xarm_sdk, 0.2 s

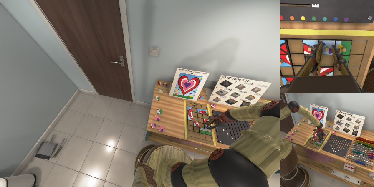R 491 -286 24, 0 0 -100, -98 -20 0, 27. Base. Camera 44 214 905, 52 21 -83, 36 -93 0
arm.set_servo_cartesian([490.8, -285.8, 24.1, 179.8, 0.3, -78.6])
arm.set_gripper_position(171)
base.move(0.0, 0.0, 0.0)

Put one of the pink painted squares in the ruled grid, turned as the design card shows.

arm.set_servo_cartesian([486.5, -275.3, 45.0, 179.7, 0.4, -78.1])
